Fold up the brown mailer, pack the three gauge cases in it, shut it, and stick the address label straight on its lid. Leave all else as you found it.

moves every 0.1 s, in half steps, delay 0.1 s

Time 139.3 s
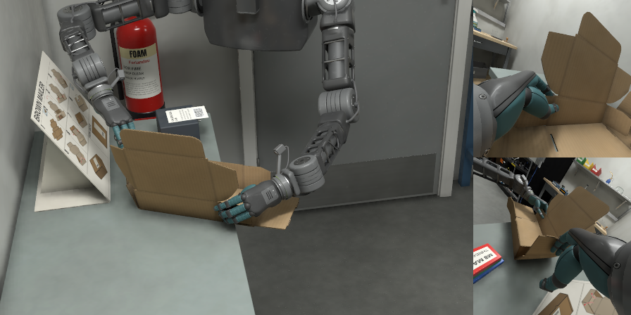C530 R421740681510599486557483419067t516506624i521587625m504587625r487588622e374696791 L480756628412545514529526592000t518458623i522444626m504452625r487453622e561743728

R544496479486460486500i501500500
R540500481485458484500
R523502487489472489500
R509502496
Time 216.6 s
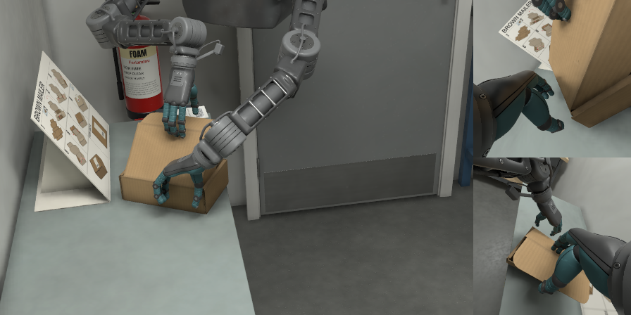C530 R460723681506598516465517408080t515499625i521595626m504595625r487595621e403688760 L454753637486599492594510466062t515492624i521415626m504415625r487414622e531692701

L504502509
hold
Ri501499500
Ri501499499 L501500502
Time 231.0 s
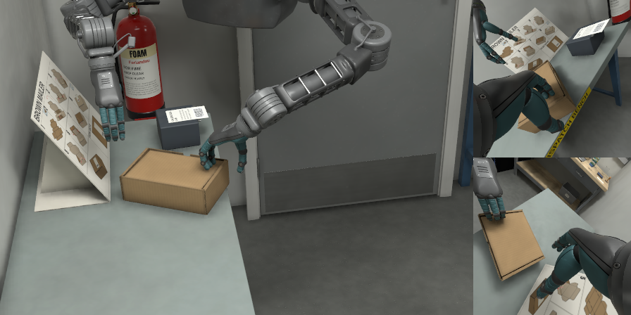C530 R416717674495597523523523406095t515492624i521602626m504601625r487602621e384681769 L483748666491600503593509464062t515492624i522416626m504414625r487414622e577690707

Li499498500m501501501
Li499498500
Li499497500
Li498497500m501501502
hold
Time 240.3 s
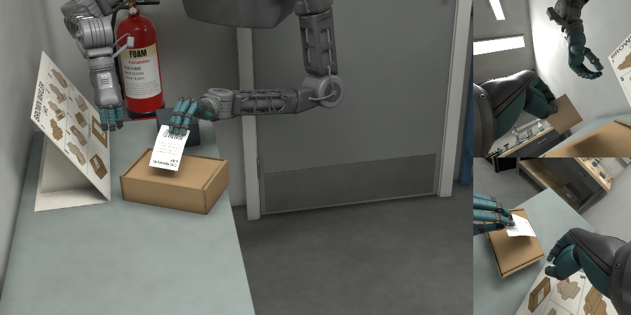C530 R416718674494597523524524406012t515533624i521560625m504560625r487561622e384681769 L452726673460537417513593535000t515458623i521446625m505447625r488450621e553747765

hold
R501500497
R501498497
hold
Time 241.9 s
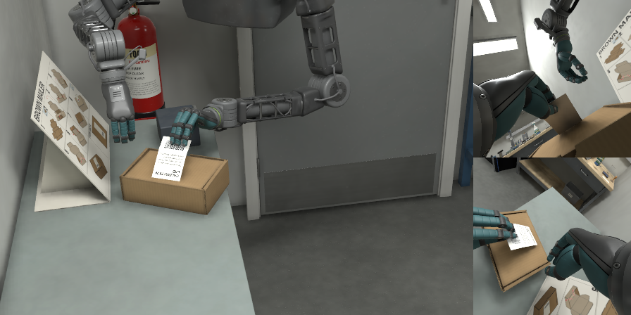C530 R424725670494597524524524406012t515533624i521560625m504560625r487561622e390683766 L452735673458540418521592534000t515458623i521446625m504448625r488450621e558746764

R529524487 L504522511515498494500
R539528485 L504522509519500493500
R549530484 L503522507520500490500
R557532481 L502518506520498490500
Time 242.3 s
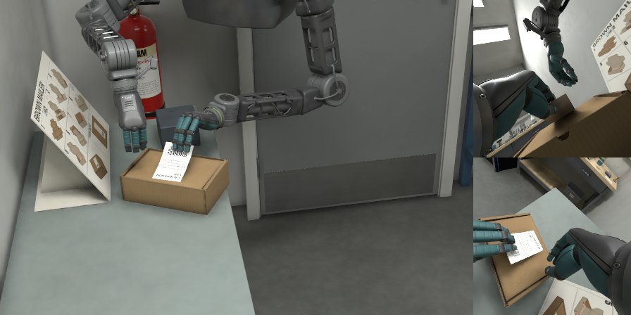C530 R430730668494597524524524406012t515533624i521560625m504560625r487561622e396684763 L453740675461550423525587543000t515458623i521446625m504448625r488450621e557747767

R556534479 L501514504519498493500
R549540484 L500510504513500495500
R539546490e530500489
R524544495e517496494
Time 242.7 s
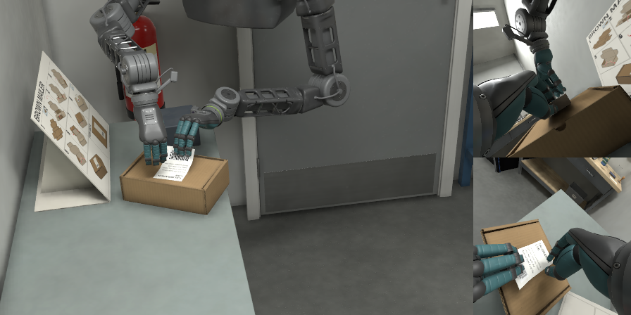C530 R443739663494597524524525406012t515533624i521560625m504560625r487561622e406687759 L454743676464562430529579554000t515458623i521446625m504448625r488450621e558747766

R509532496e510500498
R502526499e504502499 L500500500
R500522500
R498516501
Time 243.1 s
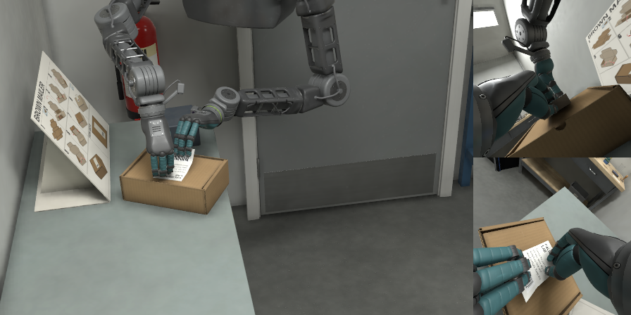C530 R446745663494597524524524406012t515533624i521560625m504560625r487561622e409686758 L454743676464562430529579554000t515458623i521446625m504448625r488450621e558747766

Rm500501500
Ri500504502
R498510505501500502500i500505502m500503501
Ri500506502
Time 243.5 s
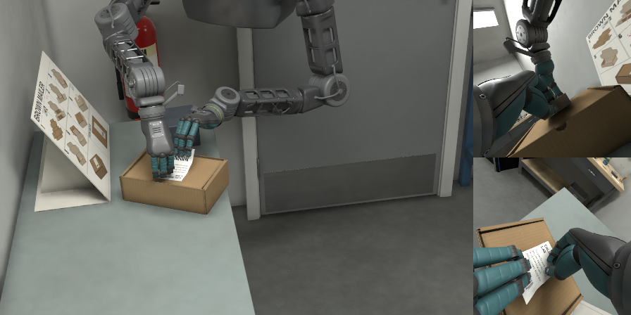C530 R446746662495597523524523406010t515533624i521557624m504559624r487561622e409686758 L454743676464562430529579554000t516458623i521446625m504448625r488450621e558747766

Rm500503501
Ri501507502m500503502
Ri501508502m500504502
Ri501509502
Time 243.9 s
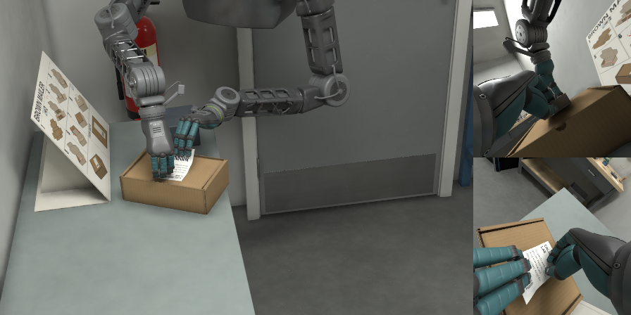C530 R446746662494597523524523406010t515533624i521557624m504559625r487561622e409686758 L454743676464562430529579554000t516458623i521446625m504448625r488450621e558747766

L500500504
Ri500510503
Rm500504502
Ri500511503
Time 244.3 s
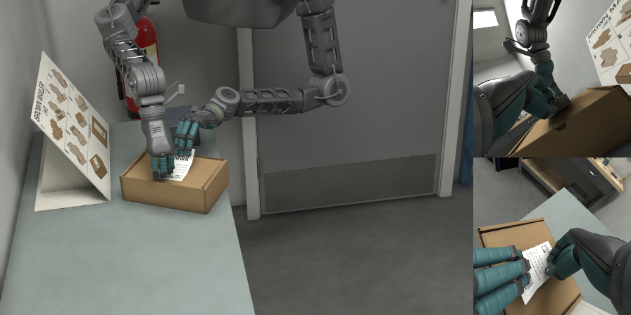C530 R446746662494597523524523406010t515533624i521558624m504559625r487561622e409686758 L454743676464562430529579554000t515458623i521446625m504448625r488450621e558747766

R498512505m500504502 L501500502
Ri501512503 L503500501500502500500
Rm500505502 L503500501500504500500
Ri501513503 L504500500502504499500
L504500499502504499500
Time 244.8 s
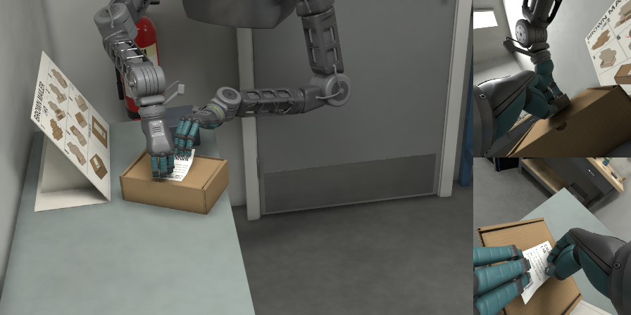C530 R446746662494597523524523406011t515533624i521558625m504560625r487561622e409686758 L454743676463562431530579554000t516458623i521446625m504448625r488450621e559747765

Ri500513503m499504502 L506500498500506500500
Ri500514503
Rm499504502 L506500500500502500500
hold
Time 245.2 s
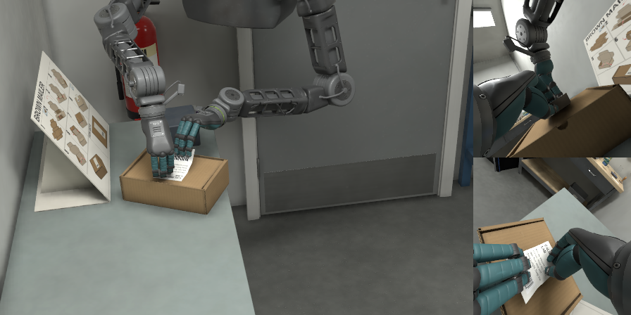C530 R446746662494597523524523406011t515533624i521558625m504560625r487561622e409686758 L454743676461562432532579553000t516458623i521446625m504448625r488450621e561746764

Ri501515503
hold
Lt499495498i500504498
Ri501516503m500504502 L504496499t500498500i500501500m500501500e499500503
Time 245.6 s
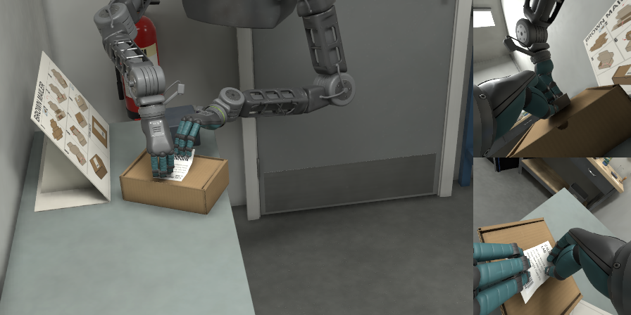C530 R446746663494597523524523406011t515533624i521559625m504560625r487561622e409686758 L454743676460562432532579553000t517458623i521446625m504448625r488450621e562746763

L504492499t500501500i500499500m500499500r500499500e498500501
L504488500t500503500i500497500m500497500r500496500e501498497
Ri501516503 L503488501t499505500i500495500m500495500r500494500
L501490504t497514500i500489500m500488500r500488500
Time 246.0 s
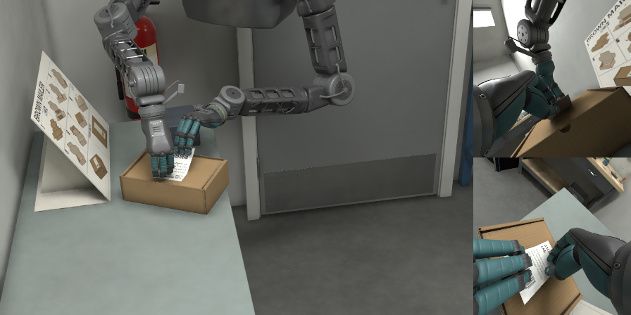C530 R446746662494597523524523406012t515533624i521559625m504561625r487561622e409686758 L454742676461562432532578553001t518461624i521444625m504446625r488448621e562746763

Ri501517503 L505492509t497515500
L507494512t496513499m500493501r500490500
L508496516m500497501
Rm500503501 L507498519t497504499
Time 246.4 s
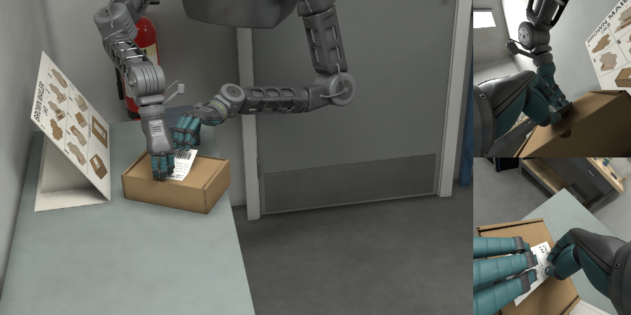C530 R446746662494597522524523406013t515533624i521561626m504561626r487561622e409686758 L455740676461562432532579553027t515476624i521434625m504435625r488435621e562745763

Ri500515502 L507498519
Rm500502501 L505498519t499501500
R496516506503500501500 L505500519t499500500
Ri500513502 L504500516t500498500
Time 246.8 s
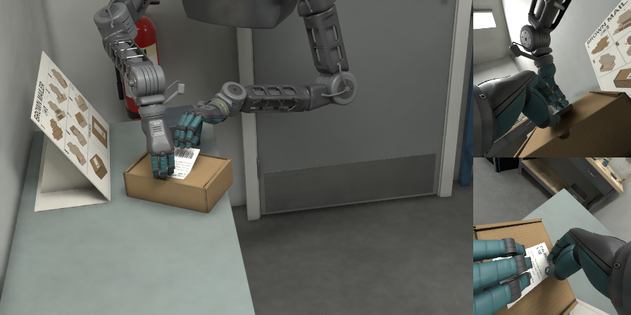C530 R446745662494597522524523406014t515533624i521563625m504562626r487561622e409686758 L456740678461562432532579553029t513478624i521434625m504434626r488433621e563745765

R497516508m500501500
Ri500512503 Lt501498500
Ri500511503 Lt501498500
Rm500499500 Lt502498501
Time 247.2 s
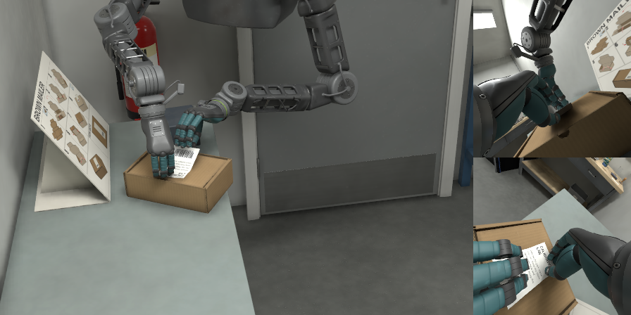C530 R446745662495597522525523406014t515533624i521563626m504562626r487561622e409686758 L456740679461562432532579553027t513475624i521434625m504434626r488433621e564745765

Ri500510502 Lt501498501
Rm500498499 Lt501498500
R497518508i501510502 Lt500502500i500497500m500496500r500496500
R495522510i501509502 L501500504
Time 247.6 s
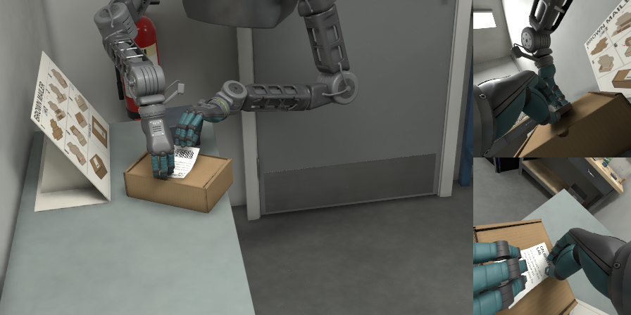C530 R446745662495597522525523406013t515533624i521562626m504561625r487561622e409686758 L456740680461562432532579553025t515473624i521433625m504434626r488433621e564745765

R496526512
R495532515
R494534517i500509502
R494534519 L502504510
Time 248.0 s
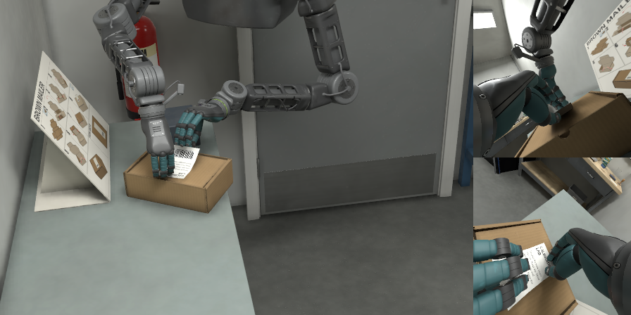C530 R446746662495598521525522406012t515533624i521561625m504560625r487561622e408686758 L456740680461562432532579553031t515476625i521431625m504430626r488429621e564745766

L503504514
L504504516
R494534517i501509502 L506502515
L506502517
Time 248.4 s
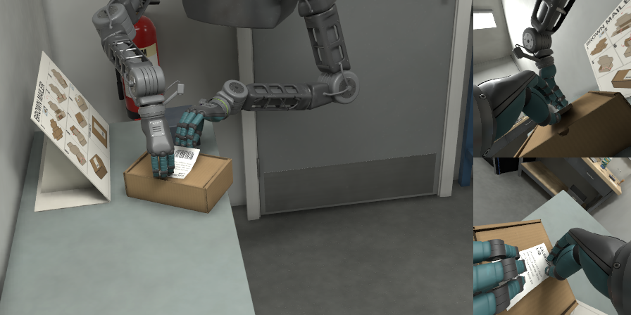C530 R446746662495598521525521405012t515533624i521561625m504560625r487561622e407687758 L457740681461562432532579553031t514476625i521431625m504430626r488429621e565745767

L506502515
L504504516
L504504516
L504504518
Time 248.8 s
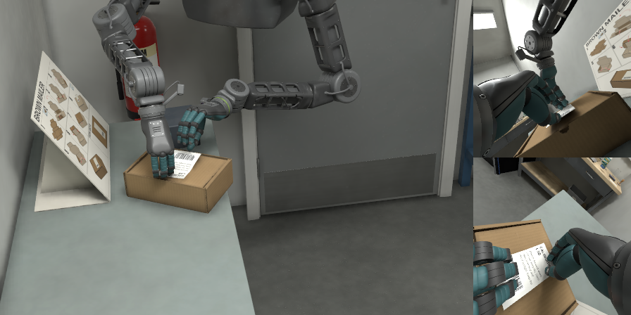C530 R446746661495598521525521405012t515533624i521560625m504560625r487561622e408687758 L458740683461562432532579553031t514476625i521431625m504430626r488429621e566745768

L504504516
Ri501510503 L502502512
hold
hold
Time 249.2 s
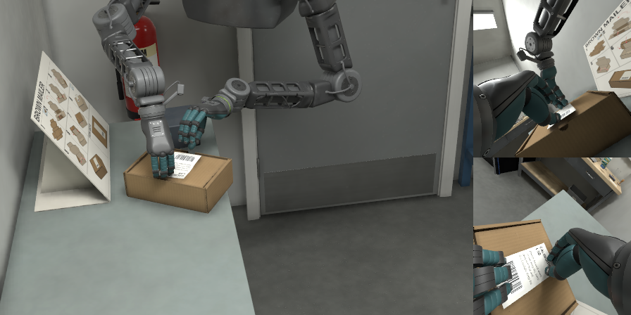C530 R446746662495598521525521405012t515533624i521560625m504560625r487561622e408687758 L458740684461562432532579553031t514476625i521431625m504430626r488429621e567745769

hold
hold
hold
Ri500510503 L502504510
L502506512
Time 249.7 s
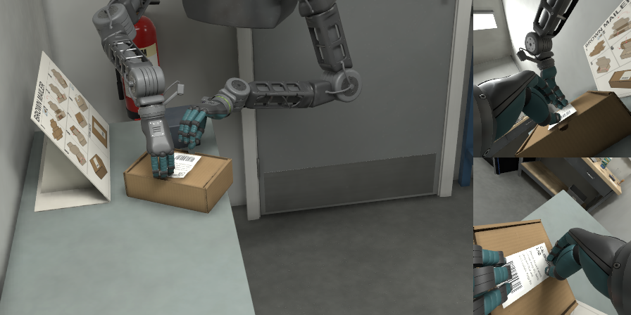C530 R446746662495598521525521405012t515533624i521560625m504560625r487561622e408687758 L458740684461562432532579553031t514476625i521431625m504430626r488429621e567745769

Le497502510
hold
hold
R496528518 L519486521t501506500i500494500m500494500r500494500
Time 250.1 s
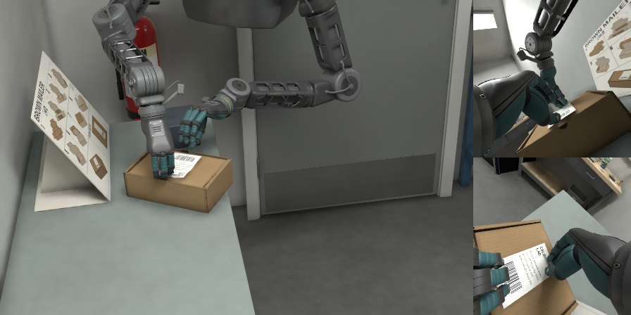C530 R446746661495598521525521405012t515533624i521560626m504560625r487561622e408687758 L458741685461562432532579553031t514476625i521431625m504430626r488429621e567745771

R498522518 L539470535t501515500i500485500m500486500r500486500
R502516516e502496499 L560460535
R506512515i501509502 L574452521
R512512525 L584452502e582458497
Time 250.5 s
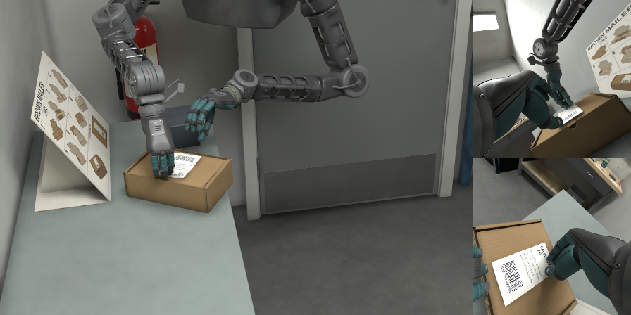C530 R446745662495598521524522406013t515533624i521563627m504560625r487561622e408686758 L466735690460562432532579553055t515488625i521418626m504418626r488417621e575743772

R519514538 L589456486e583452492
R521514545 L584462483e578446492
R520516546i501503500 L570468487e566448494
R518516547i501502500 L540480493e538468499
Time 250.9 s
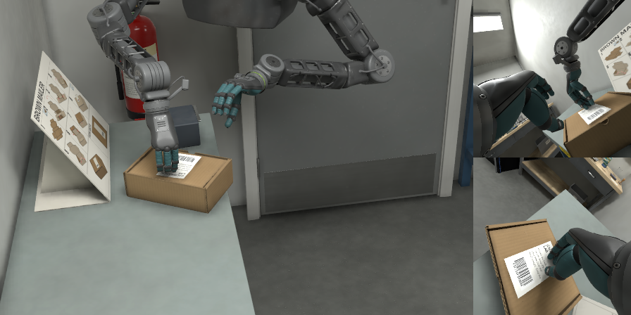C530 R448745667494597522524522406015t515533624i521567628m504560625r487561622e403686760 L482726689460562432532578553060t515490625i521416625m504416626r488415621e593732771

R518516549i501499500
R516516549i501496499
R516514547i501496499
R519512544i500496499
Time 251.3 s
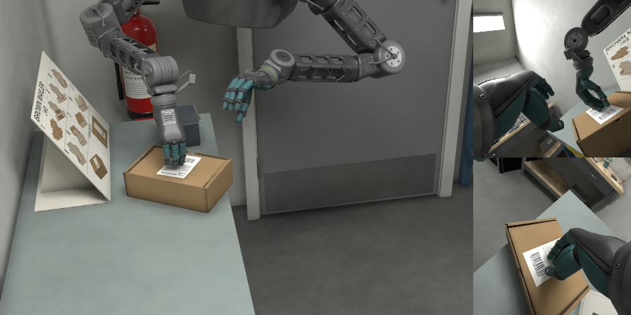C530 R452745676494597522524523406015t515533624i522565627m504560625r487561622e397688763 L489722687460562432532578553060t515490625i521416625m504416626r488415621e598728771

R517508540
R511506528i500499500
hold
hold
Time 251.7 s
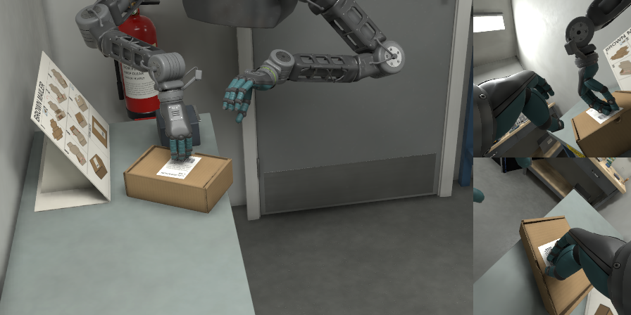C530 R455746683494597523524523406012t515533624i521560625m504560625r487561622e394689765 L489722687460562432532578553060t515490625i521416625m504416626r488415621e598728771

hold
Ri500501500
hold
Ri499501500 L501500497
L500500496
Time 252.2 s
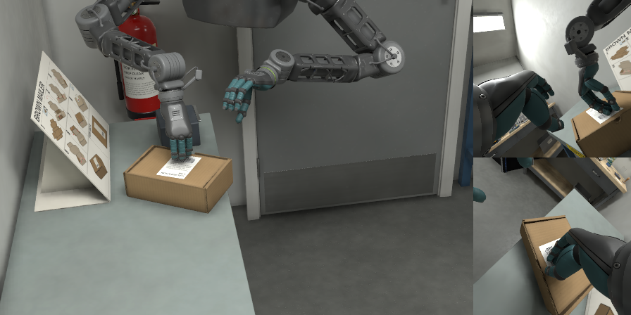C530 R456746684494597523524524406012t515533624i521560625m504560625r487561622e394689765 L489722687460562432532578553060t515490625i521416625m504416626r488415621e598728771

hold
Ri500502501
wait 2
R496482501t500488500i500516500m500513500r500511500 L500500500
R492462501t500476500i500526500m500520500r501522500
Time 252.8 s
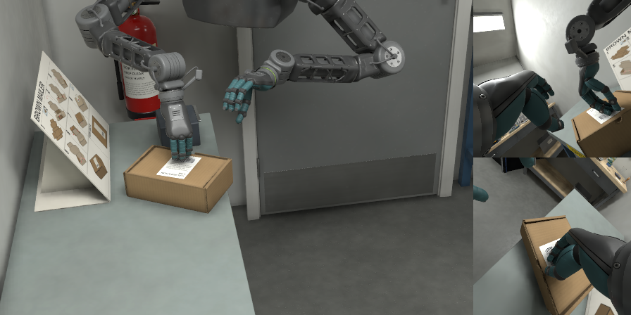C530 R456746684494597523524524406012t515533624i521559625m504560625r487561622e394689765 L489722687460562432532578553060t515490625i521416625m504416626r488415621e598728770

R478448500500502500500i500524499m500517500e482470503
R464442496i500511500m500512500r500512500
R443438496500504500500i500501500
R431434498500506500500
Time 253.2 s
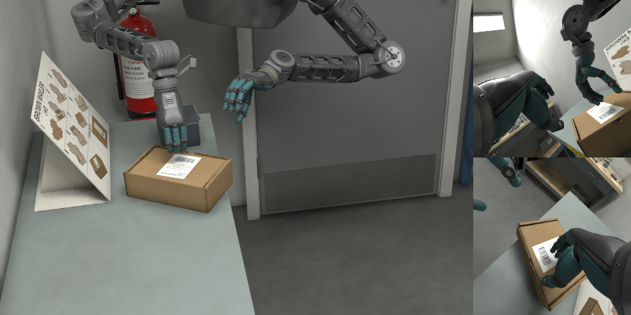C530 R451736684494597523523524406058t515511624i521586625m504581625r488583622e390684766 L489722687460562432532578553060t515490625i521416625m504416626r488415621e598728770

R422432497500506500500
R426436496500504500500
R454462498
R485488501502502499500
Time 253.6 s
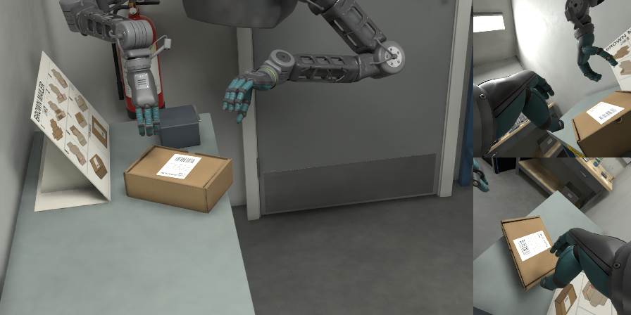C530 R435722683495597523520523405060t515509624i521584625m504584625r487585622e383678770 L489722687460562432532578553060t515490625i521416625m504416626r488415621e598728770

hold
R502500499
hold
hold
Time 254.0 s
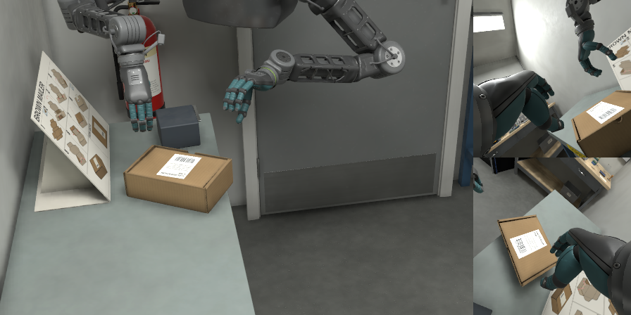C530 R434720683496597524519524405060t515509624i521584625m504584625r487585622e382677771 L489722687460562432532578553060t515490625i521416625m504416626r488415621e598728770

hold
hold
hold
hold
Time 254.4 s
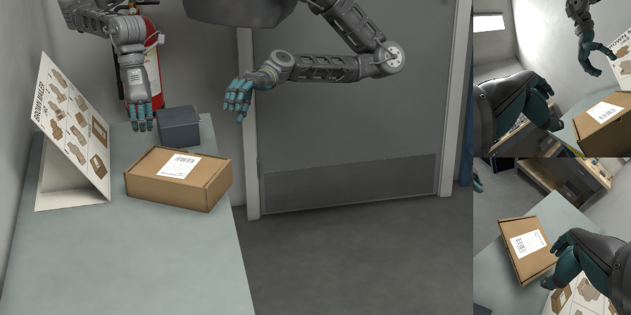C530 R434720683496597524519524405060t515509624i521584625m504584625r487585622e382677770 L489722687460562432532578553060t515490625i521416625m504416626r488415621e598728770

hold
hold
hold
hold
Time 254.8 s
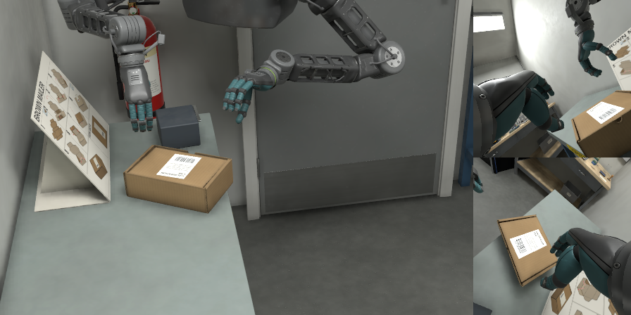C530 R434720683496597524519524405060t515509624i521584625m504584625r487585622e382677770 L489722687460562432532578553060t515490625i521416625m504416626r488415621e598728770

done
